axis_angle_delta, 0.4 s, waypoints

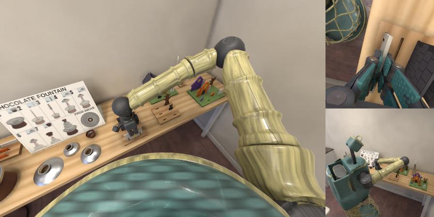R 448 165 80, 0 0 -100, 88 47 0, 5. Base. Head -1 51. Camera 126 -1 696, 63 -1 -78, -2 -100 0

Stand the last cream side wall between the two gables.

position: 1.4 -1.6 5.3; rotation: 0.03 -0.02 -1.00 2.0; gripper: 0.0
base: 0.0 0.0 0.0
